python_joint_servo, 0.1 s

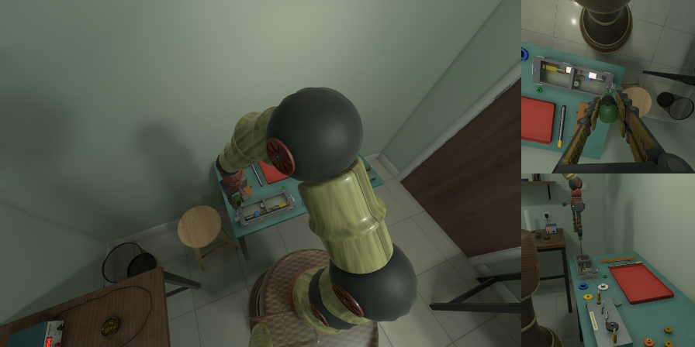R joints -30 7 29 111 0 33 1, 424 225 968, -1 0 -100, -47 88 0, 31. Torso joints 262. Base. Camera 46 184 1741, 55 -8 -83, -15 -99 0
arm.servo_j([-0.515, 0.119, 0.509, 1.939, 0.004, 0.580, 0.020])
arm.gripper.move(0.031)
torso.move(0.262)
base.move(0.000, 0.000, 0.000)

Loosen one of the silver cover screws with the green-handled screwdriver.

arm.servo_j([-0.524, 0.118, 0.510, 1.936, 0.006, 0.578, 0.569])
arm.gripper.move(0.000)
